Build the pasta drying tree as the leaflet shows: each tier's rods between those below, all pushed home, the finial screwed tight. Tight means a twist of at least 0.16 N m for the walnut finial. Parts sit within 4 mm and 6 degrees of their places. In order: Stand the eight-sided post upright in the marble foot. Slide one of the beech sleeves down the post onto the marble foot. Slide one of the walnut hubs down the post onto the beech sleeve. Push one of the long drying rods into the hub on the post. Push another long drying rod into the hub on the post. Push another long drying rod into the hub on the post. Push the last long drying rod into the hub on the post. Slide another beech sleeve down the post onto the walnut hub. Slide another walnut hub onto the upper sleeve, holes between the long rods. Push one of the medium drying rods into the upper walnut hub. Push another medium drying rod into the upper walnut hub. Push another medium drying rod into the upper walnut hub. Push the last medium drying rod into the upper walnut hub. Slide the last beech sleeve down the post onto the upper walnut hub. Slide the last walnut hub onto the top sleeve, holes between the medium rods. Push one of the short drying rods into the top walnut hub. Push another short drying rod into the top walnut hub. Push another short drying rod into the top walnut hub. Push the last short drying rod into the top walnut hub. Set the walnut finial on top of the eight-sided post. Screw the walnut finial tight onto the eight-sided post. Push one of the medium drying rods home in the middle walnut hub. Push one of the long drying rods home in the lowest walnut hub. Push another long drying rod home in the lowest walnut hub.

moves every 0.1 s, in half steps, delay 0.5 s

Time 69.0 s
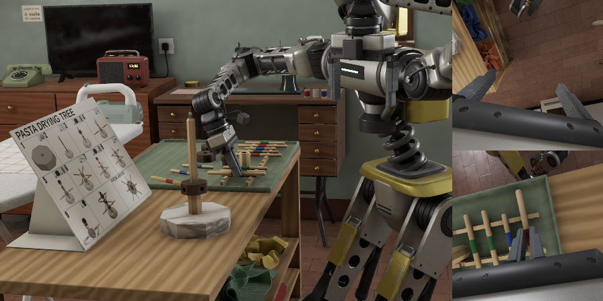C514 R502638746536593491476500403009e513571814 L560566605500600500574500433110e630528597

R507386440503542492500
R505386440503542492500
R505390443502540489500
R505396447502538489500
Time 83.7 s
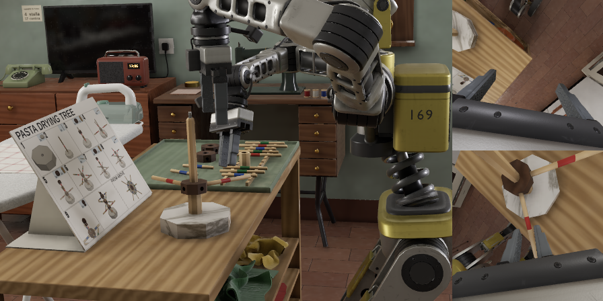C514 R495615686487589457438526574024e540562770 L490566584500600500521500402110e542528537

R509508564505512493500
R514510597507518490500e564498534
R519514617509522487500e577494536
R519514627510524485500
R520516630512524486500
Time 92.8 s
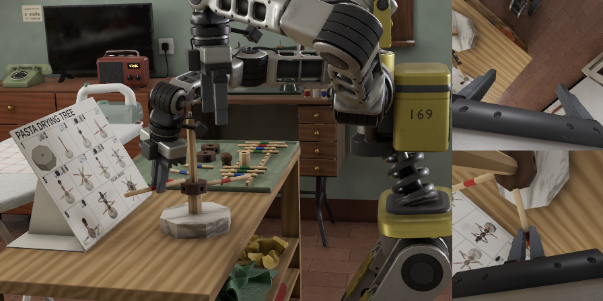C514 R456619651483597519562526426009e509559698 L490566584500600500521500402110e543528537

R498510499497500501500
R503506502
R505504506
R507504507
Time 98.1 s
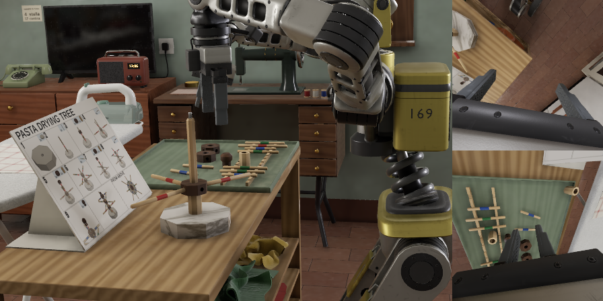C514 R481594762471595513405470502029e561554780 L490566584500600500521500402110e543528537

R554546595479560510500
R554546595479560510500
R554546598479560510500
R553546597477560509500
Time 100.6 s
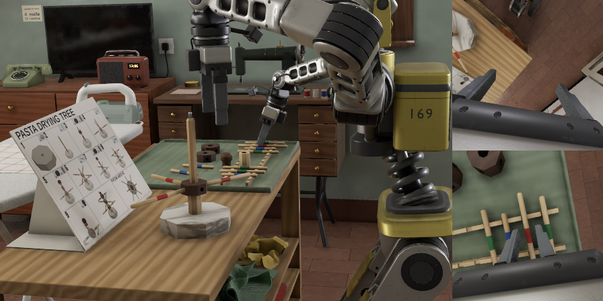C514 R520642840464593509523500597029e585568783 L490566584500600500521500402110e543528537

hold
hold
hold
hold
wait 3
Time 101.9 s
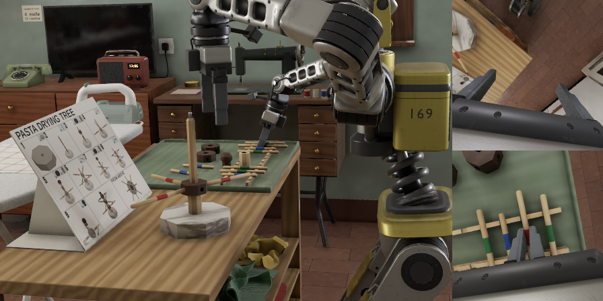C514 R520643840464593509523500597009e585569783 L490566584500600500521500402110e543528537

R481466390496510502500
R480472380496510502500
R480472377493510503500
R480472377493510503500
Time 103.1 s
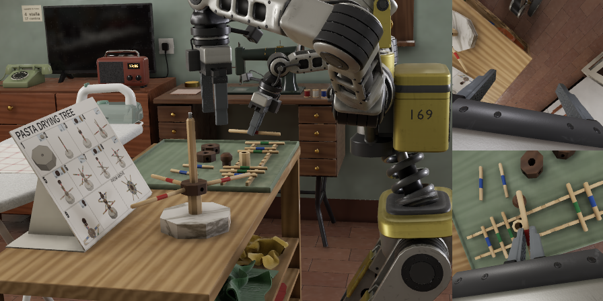C514 R511619783462592511541506591009e604563780 L490566584500600500521500402110e543528537

R480484377495512504500e396500506
R480488377495512504500e377496496
R481492375494510501500e363498484
R481496375494510501500e354498465
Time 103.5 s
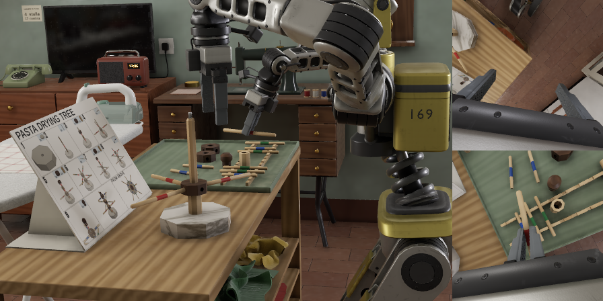C514 R507614760461591511547509588009e597564782 L490566584500600500521500402110e543528537

R479496374496512502500e349494445
R479498374495512504500
R479500374493512503500
R481500375493510503500
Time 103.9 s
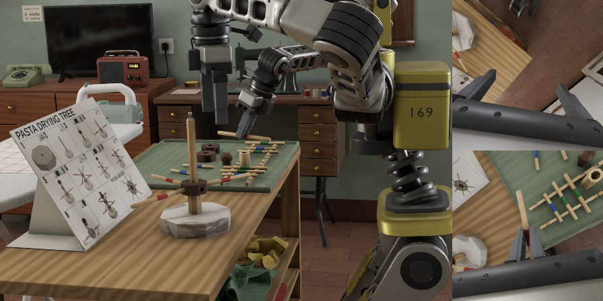C514 R503610730460591512555514583009e567564782 L490566584500600500521500402110e543528537

R479500374495510504500
R481500373495510504500e408488379
R481500373496510502500e424468373
R481502375495510504500e442476373
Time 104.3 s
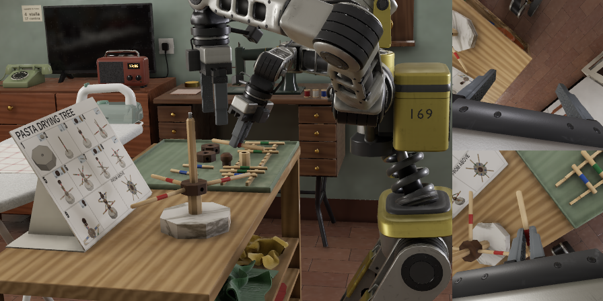C514 R499610707459590512561517578009e543563772 L490566584500600500521500402110e543528537

R482506378493512503500e457496376
R482512388493510503500
R485522405493508503500
R491532438496506502500
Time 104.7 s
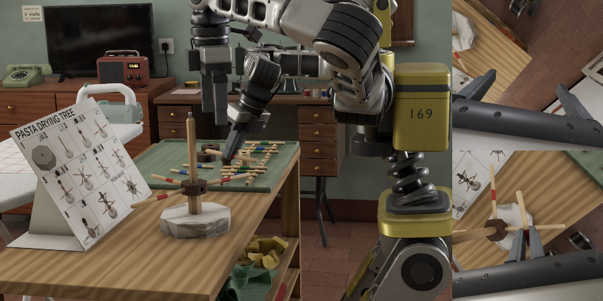C514 R495610680458590513566520572009e519563748 L490566584500600500521500402110e543528537

R496534471496506502500
R498522492
hold
hold
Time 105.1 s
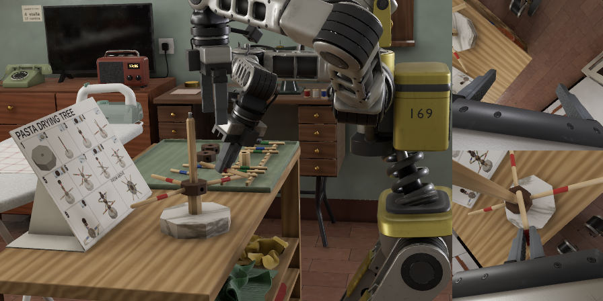C514 R490613653458590513572524565009e509562718 L490566584500600500521500402110e543528537

R500500500
R500502500
R501504498
R503506495
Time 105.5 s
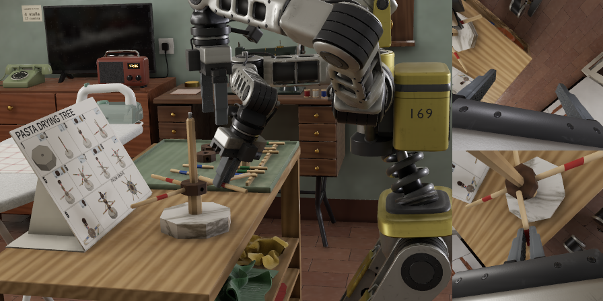C514 R490617649457589513574526562009e508565714 L490566584500600500521500402110e543528537

R505508493
R505510493
R505510493
R505510496
R504510498
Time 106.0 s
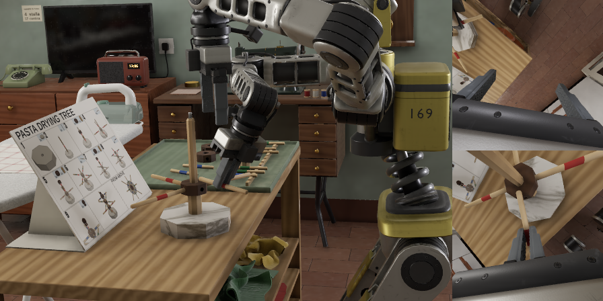C514 R490618649457590513574526562009e508565714 L490566584500600500521500402110e543528537

R502510497
R502510497
R501512498
R500510500
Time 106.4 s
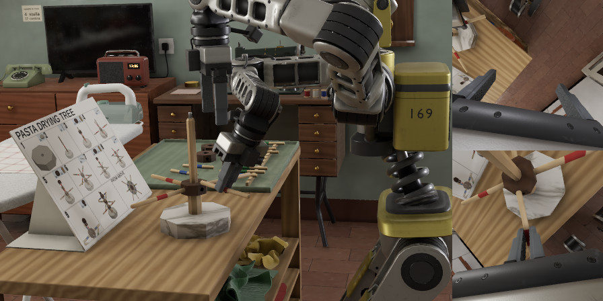C514 R491620647457589513574526562009e508566712 L490566584500600500521500402110e543528537

R496506502
R493504507
R493504510
R493504510
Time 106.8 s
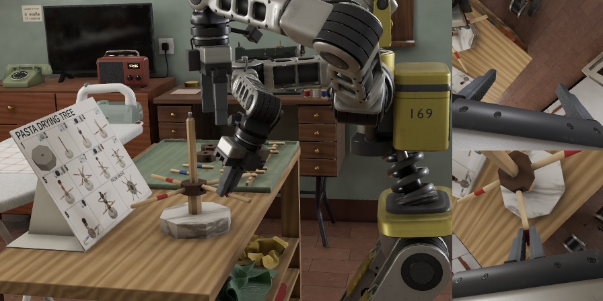C514 R492622647457590513574526562009e508567711 L490566584500600500521500402110e543528537

R493504510
R492502509
R493500507
R492500509
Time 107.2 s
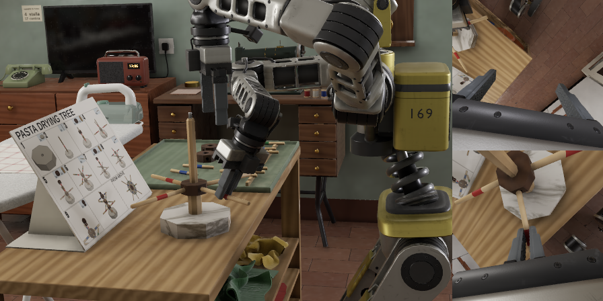C514 R491624648457590513574526562009e508568713 L490566584500600500521500402110e543528537

R493500510
R495500507
hold
hold
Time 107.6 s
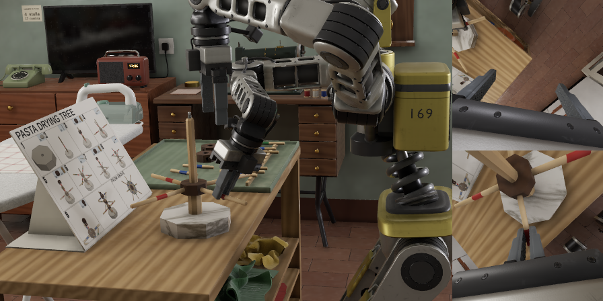C514 R489624650457589513574526562009e508568714 L490566584500600500521500402110e543528537

R499500502501500498515
hold
hold
hold
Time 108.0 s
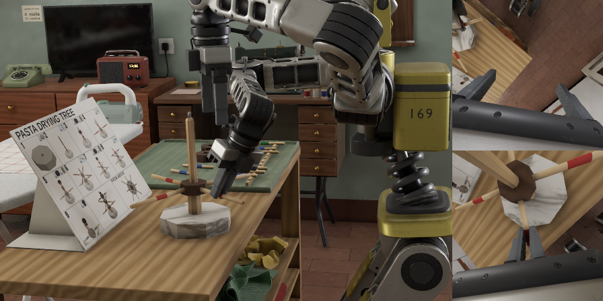C514 R488624651457589513574526562009e508568716 L490566584500600500521500402110e543528537

R501500498
R509488494
R521472488
R530458482
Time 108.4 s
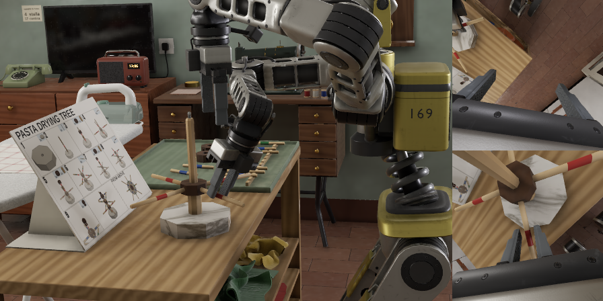C514 R488624651458590513574525563024e508568716 L490566584500600500521500402110e543528537

R531456480
R522468486
R511486495
R503498499
hold
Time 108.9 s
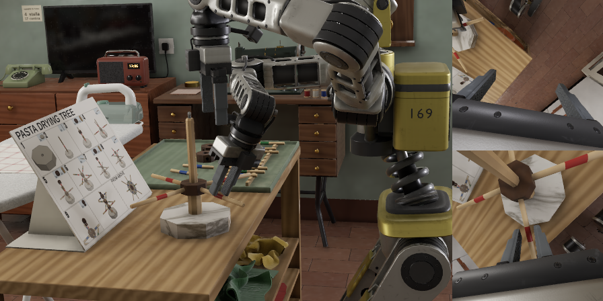C514 R490621650458590513574525563024e508567715 L490566584500600500521500402110e543528537

hold
R501500520500502500500
R503498548499508497500
R506498584500514493500e507496571
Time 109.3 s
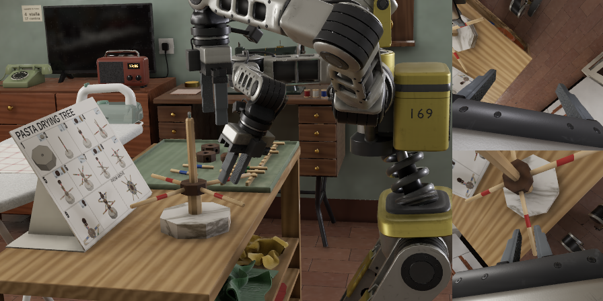C514 R495615647458590513574525563024e508564712 L490566584500600500521500402110e543528537

R507498609501518491500e518468595
R510496623504522491500e526466603
R512494627504522491500e537482605
R511496629504522491500
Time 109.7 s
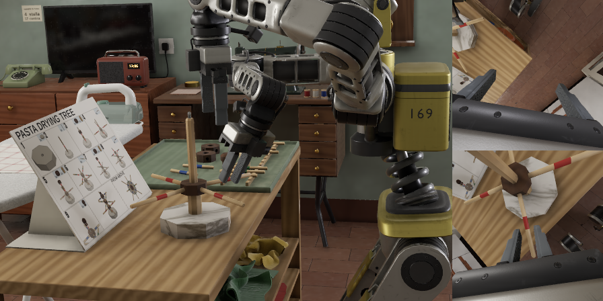C514 R495614652459590514575525561024e508564716 L490566584500600500521500402110e543528537

R510498630504524491500
R510498630506524492500
R512498632506522492525
R513498630507522493500
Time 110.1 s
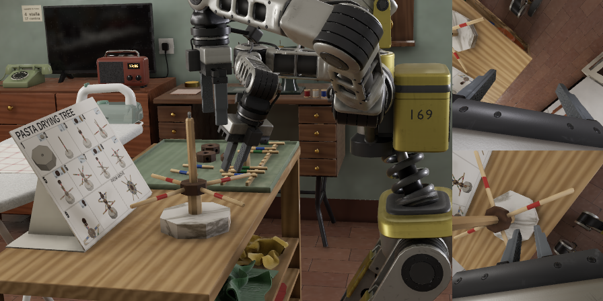C514 R497614673466592520584520551024e512560731 L490566584500600500521500402110e543528537

R511500629507522493500e583498574
R509504628509522494500e582496561
R508508629509524494500
R511512629509524494500
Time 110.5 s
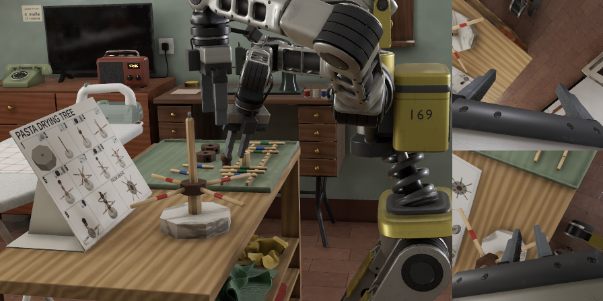C514 R499613701476593527592513536024e524559754 L490566584500600500521500402110e543528537

R511514629509522494500
R512520627511522495500
R511522626511522495500
R510524623511522498500e553504515
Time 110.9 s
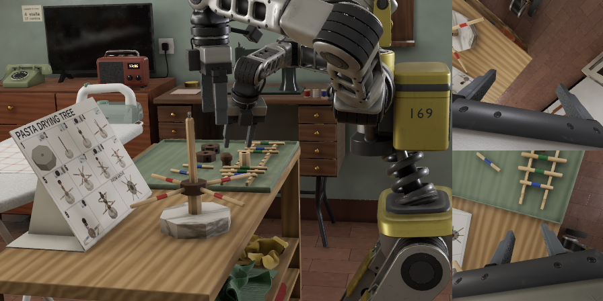C514 R502614732487592536598506519049e546560774 L490566584500600500521500402110e543528537

R509526618511520498500
R507522599509516497500
R506516572508512498500
R502508540
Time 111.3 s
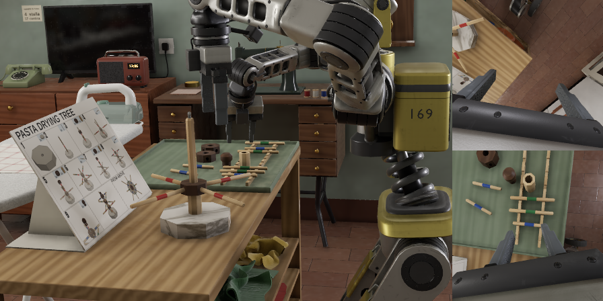C514 R504617756496590543600502505049e559562780 L490566584500600500521500402110e543528537

R500502514502502501500
hold
hold
R498500499
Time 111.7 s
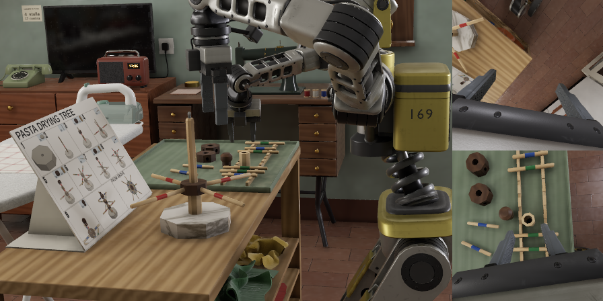C514 R506622780505587548600500491049e568563782 L490566584500600500521500402110e543528537

hold
R501516503
R502540508
R504556512
R502558511
R502548508
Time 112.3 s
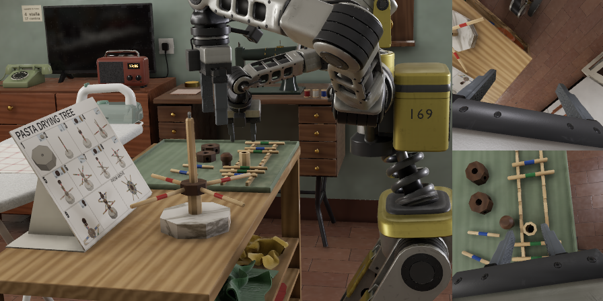C514 R506623783505587550599500489049e569564782 L490566584500600500521500402110e543528537

R501538506
R501522503
hold
hold
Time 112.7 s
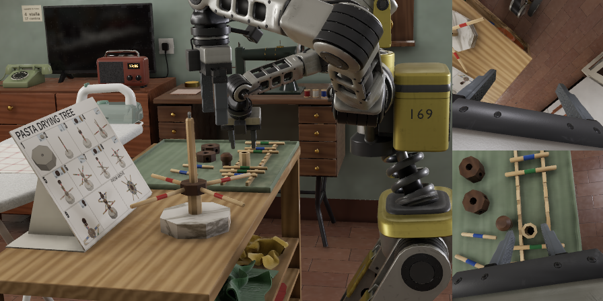C514 R506630784505587550599500489049e569565782 L490566584500600500521500402110e543528537

R500500500500500500460
R500500500500500500460
R500500500500500500465
hold
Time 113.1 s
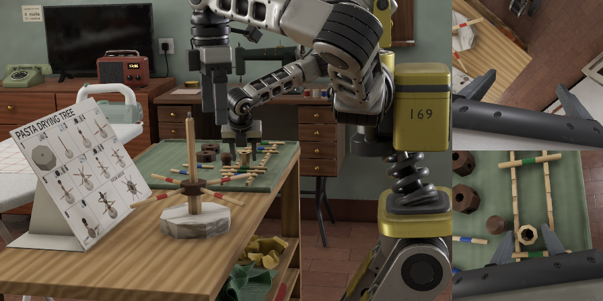C514 R507638786505587550599500489049e568568782 L490566584500600500521500402110e543528537

hold
hold
R501474498
R498448492498496499500
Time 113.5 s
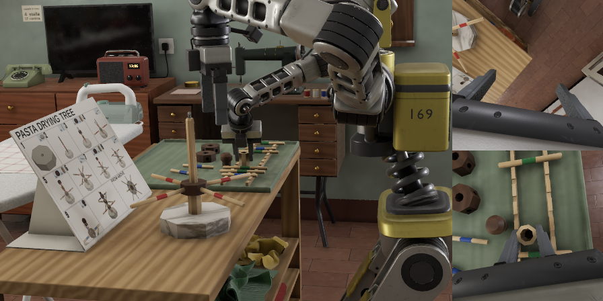C514 R507638786505587550599500489029e568568782 L490566584500600500521500402110e543528537

R494434469497488498500e503478502
R490434444495480497500e493478500
R483438415491470496500e483480496
R481444397489462495500e475482495
R478448390488458497500e465480491
R478448388488458497500
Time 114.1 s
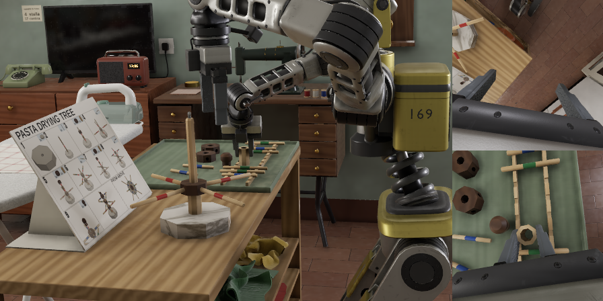C514 R506633785505587549600500490029e569567782 L490566584500600500521500402110e543528537

R478448388489458498500
R478446388491456499500
R479448389493456500500
R479446389494456501500
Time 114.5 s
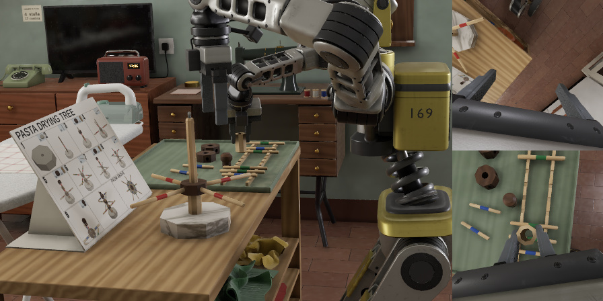C514 R503620769497590544599498512029e566562782 L490566584500600500521500402110e543528537

R478446388496456502500
R478446388498456503500e434462455
R479448389498458503500e437458450
R479446389498458506500
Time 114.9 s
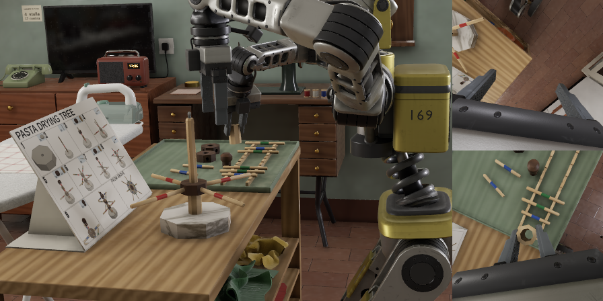C514 R499608745486593535590498543029e556558778 L490566584500600500521500402110e543528537

R479446389500456507500
R478446388502456508500
R478446388502458508500
R479446389503458509500
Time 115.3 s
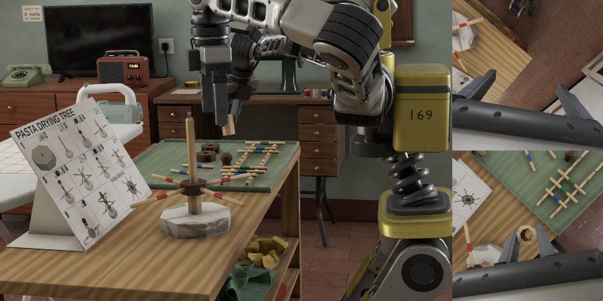C514 R494595718473593525569500572029e538548767 L490566584500600500521500402110e543528537

R481446393505460511500
R481450400505462511500
R484460421506470509500
R490472444504480508500
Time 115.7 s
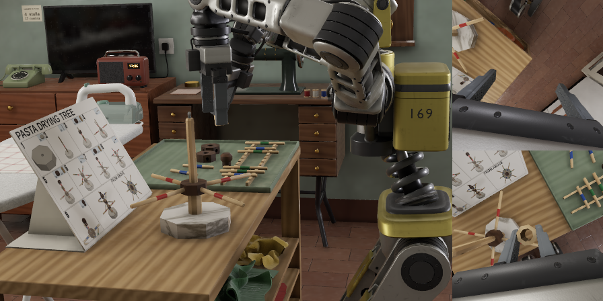C514 R490585697463592517546502589029e529543757 L490566584500600500521500402110e543528537

R495486472501490506500
R498496492499496502500
hold
hold
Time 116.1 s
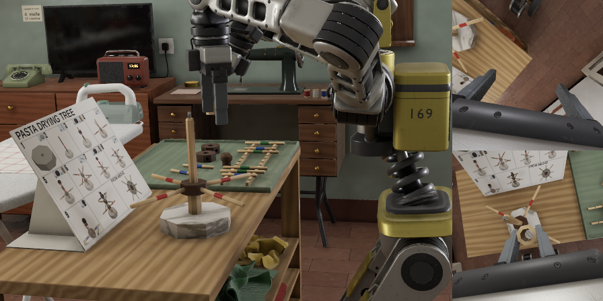C514 R486574674454588507518501598029e521536740 L490566584500600500521500402110e543528537

R476500503
R452502506
R447508507
R458512505
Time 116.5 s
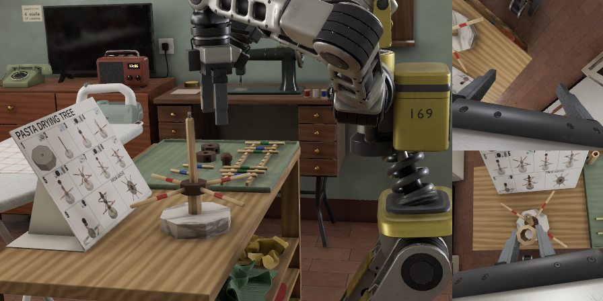C514 R484570666450586504508500600029e519534735 L490566584500600500521500402110e543528537

R476520503
R490528500
R497528501
R500522500
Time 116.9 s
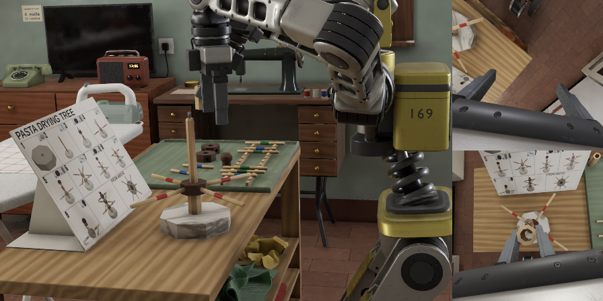C514 R479570667451587504508500600029e519535734 L490566584500600500521500402110e543528537

R502512501
hold
R500500500
hold
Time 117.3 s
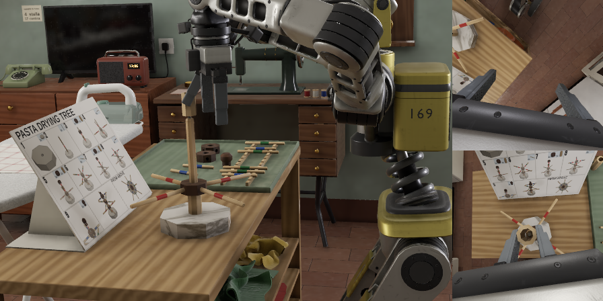C514 R473575667450587504508500600029e518538734 L490566584500600500521500402110e543528537

R500504500
R500526500
R500550500e496514502
R500568500e494524505
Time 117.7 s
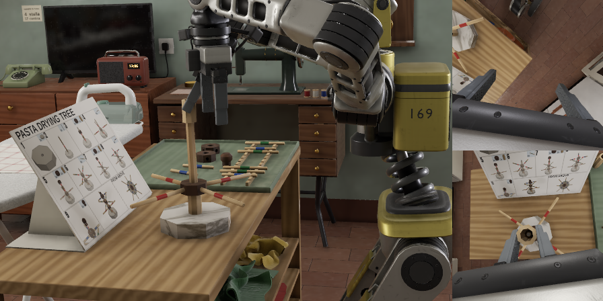C514 R473577667450587504508500600029e517539735 L490566584500600500521500402110e543528537

R503576499
R503582499
R501582498
R501580498
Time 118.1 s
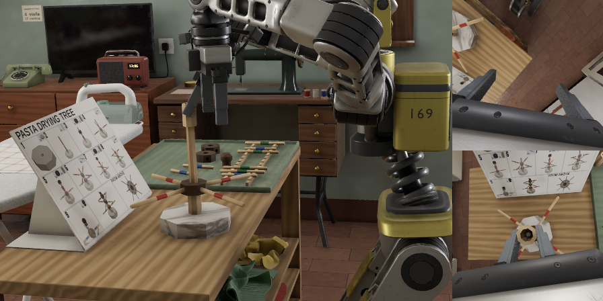C514 R473581667450587504508500600029e517540735 L490566584500600500521500402110e543528537

R502574501
R502556501
R500536500
R501516498
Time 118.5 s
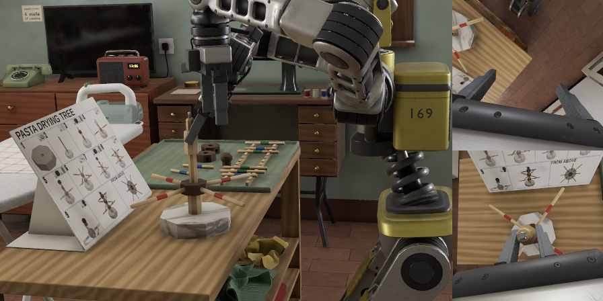C514 R474598667450587504508500600029e515547736 L490566584500600500521500402110e543528537

R500504500
hold
hold
R500502500500500500515
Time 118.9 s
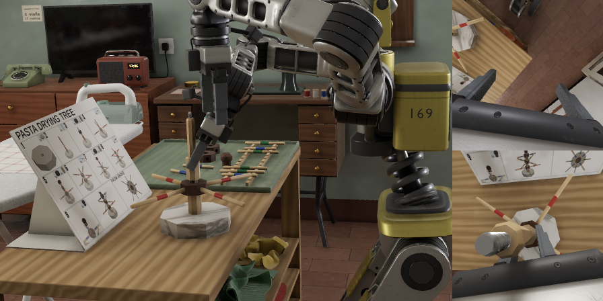C514 R474612667450587504508500600029e514555736 L490566584500600500521500402110e543528537

hold
hold
hold
R504490501
R513474499
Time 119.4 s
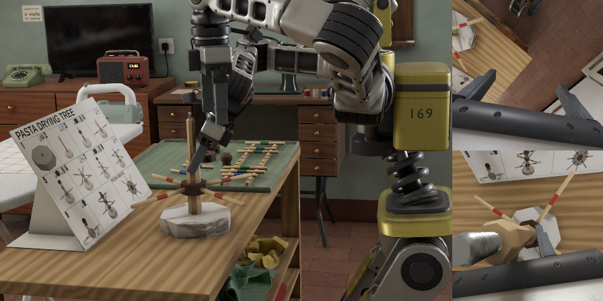C514 R474613667450587504508500600029e513556736 L490566584500600500521500402110e543528537

R521460497
R526456498
R520466499
R510484500
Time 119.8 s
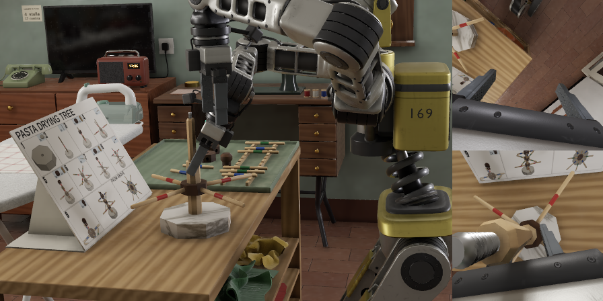C514 R474613667450587504508500600044e513556736 L490566584500600500521500402110e543528537

hold
hold
R512504521
R530508545501498503500
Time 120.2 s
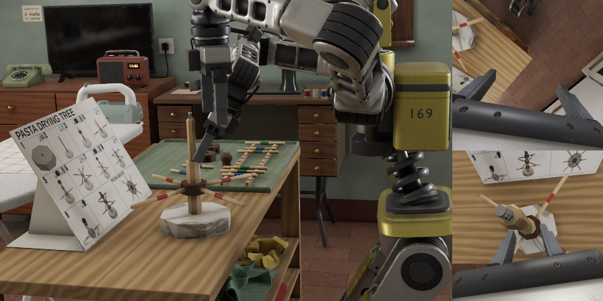C514 R478605667450586504508500600044e514552736 L490566584500600500521500402110e543528537

R544512574498496506500e541502579
R550514593498494506500e560502597
R547516605500494507500
R538518611500494507500
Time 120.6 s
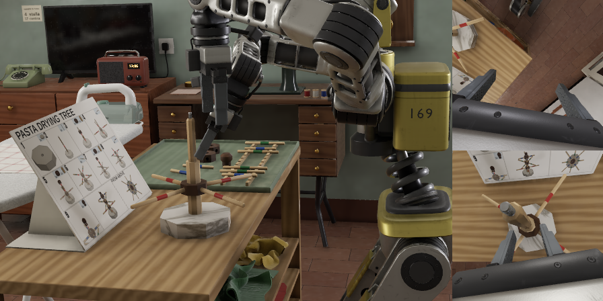C514 R479604667450587504508500600044e514551736 L490566584500600500521500402110e543528537

R527520616500494507500
R518520619500494507500
R510520621500494507500e652524580
R505520620500496507533
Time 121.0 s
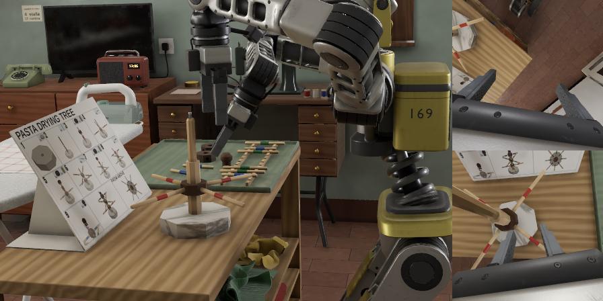C514 R490607687446584501504501600044e527553757 L490566584500600500521500402110e543528537

R502520620500496507500
R501520622500496507500
R498518623500494507500
R497520621500494507500
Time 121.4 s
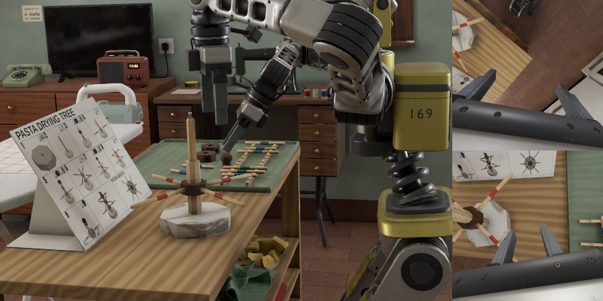C514 R494611709442581498500502600044e547558774 L490566584500600500521500402110e543528537

R492520621502496508500
R488518620502496508500
R484518620502494508500
R482518618499494509500
